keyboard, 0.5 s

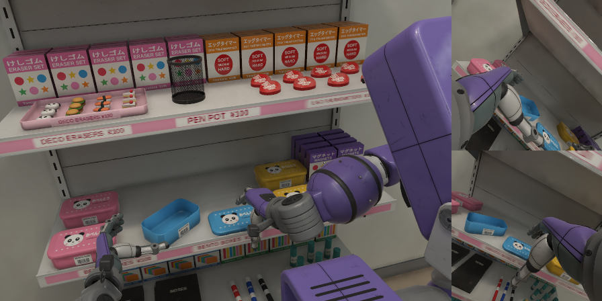R 21 520 655, -27 90 35, -22 -41 89, 96, tips 15 -12 123, 21 106 124, 4 106 125, -13 107 122. L -209 475 586, 59 17 79, 80 5 -60, 96, tips 15 25 116, 21 -119 116, 4 -119 118, -12 -119 114. Camera 619, -3 45 89, 100 6 0

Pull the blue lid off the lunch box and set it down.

esc
